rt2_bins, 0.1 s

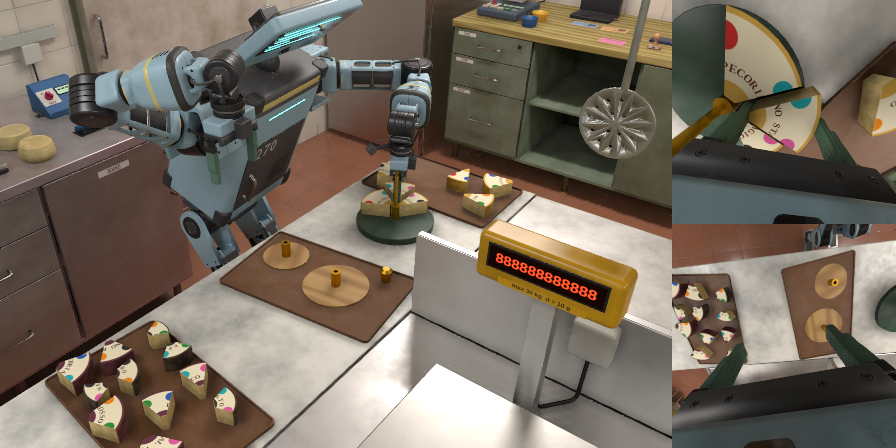R 320 -424 364, 0 0 -100, 0 100 0, 110. L 437 135 67, -1 0 -100, -36 93 1, 85. Base. Camera 1150 -1347 1003, -45 71 -54, 85 53 -1

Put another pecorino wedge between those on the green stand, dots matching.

0 128 128 128 128 128 128 0 128 128 126 128 128 128 66 128 128 128
